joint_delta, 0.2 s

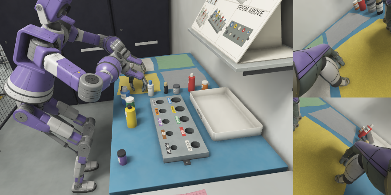R joints 92 42 -78 121 -149 87 -102, 499 -97 15, 0 0 -100, 100 -5 0, 36, tips 15 21 125, 21 71 125, 4 71 126, -12 71 122. L joints 85 40 -69 119 30 -85 68, 508 89 15, 0 0 -100, -100 4 0, 38, tips 15 -20 125, 21 -73 126, 4 -72 125, -12 -71 122. Torso joints 357. Base. Camera 482 -1158 597, 5 85 -52, 99 -10 -8

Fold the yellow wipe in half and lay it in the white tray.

R498500497498495497501490t500507499i500496500m500494499r500495500 L498499498496500503499482t500494500i500503500m500505500r500505500 B500500500
